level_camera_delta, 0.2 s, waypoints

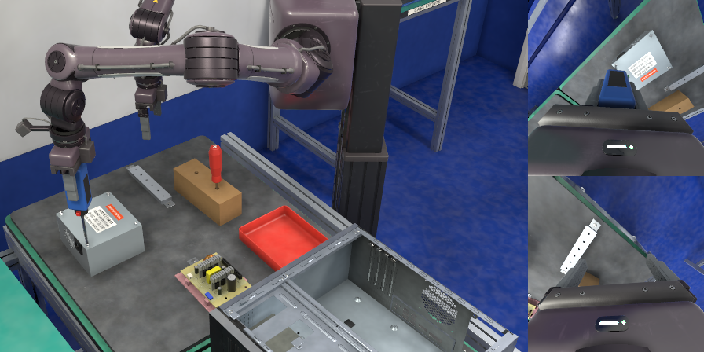R -280 1060 1613, 0 100 0, 12 0 99, 110. L -372 934 1171, -1 100 0, 12 0 99, 42. Base. Camera 1183, 1 61 79, 100 -2 0

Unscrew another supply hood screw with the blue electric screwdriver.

R499500499 L499500500500505501490 B500500500
